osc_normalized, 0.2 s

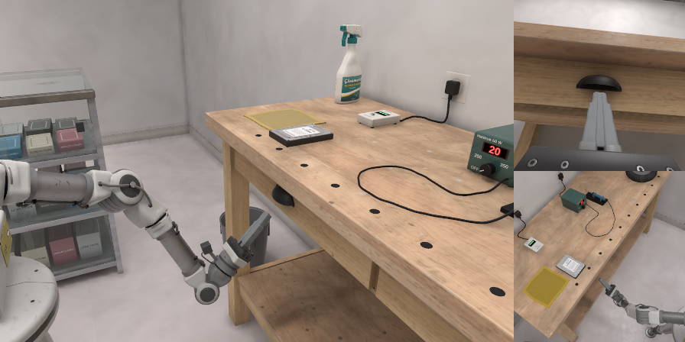R 669 48 -11, 71 0 71, 0 -100 0, 0. Camera 251 -761 521, 40 82 -40, 90 -44 0

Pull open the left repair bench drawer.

[0.131, 0.001, 0.088, 0.000, 0.000, 0.000, 1.00]
